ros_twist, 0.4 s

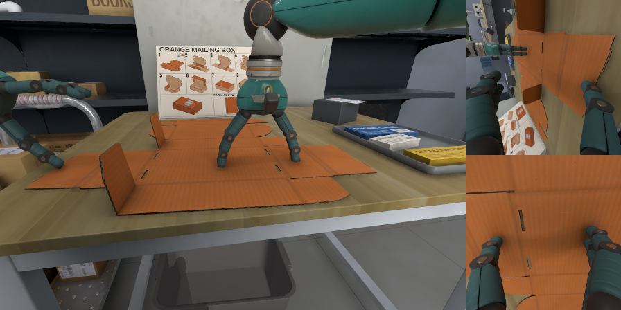R 563 -101 16, 1 0 -100, 0 100 0, 126, tips 0 -76 145, 12 74 146, -12 74 147. L 576 248 79, 3 -86 -52, 1 52 -86, 126, tips 0 72 147, 12 -74 147, -12 -74 147. Base. Head -6 22. Camera 180 -10 176, 92 -10 -37, -10 -99 0

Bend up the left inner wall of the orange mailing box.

right_twist: {linear: {x: 0.000, y: 0.000, z: 0.000}, angular: {x: 0.00, y: 0.00, z: 0.00}}
right_gripper: {position: 0.118}
right_thumb: {thumb_x: 0.000, thumb_y: 0.003, thumb_z: 0.003}
right_index: {index_x: 0.000, index_y: 0.000, index_z: 0.000}
right_middle: {middle_x: 0.000, middle_y: 0.000, middle_z: 0.000}
left_twist: {linear: {x: 0.006, y: 0.033, z: 0.006}, angular: {x: 0.00, y: -0.01, z: -0.03}}
left_gripper: {position: 0.126}
left_thumb: {thumb_x: 0.000, thumb_y: 0.003, thumb_z: -0.004}
left_index: {index_x: 0.000, index_y: 0.000, index_z: 0.000}
left_middle: {middle_x: 0.000, middle_y: 0.000, middle_z: 0.000}
cmd_vel: {linear: {x: 0.000, y: 0.000}, angular: {z: 0.000}}
head: {pan: 0.00, tilt: 0.00}
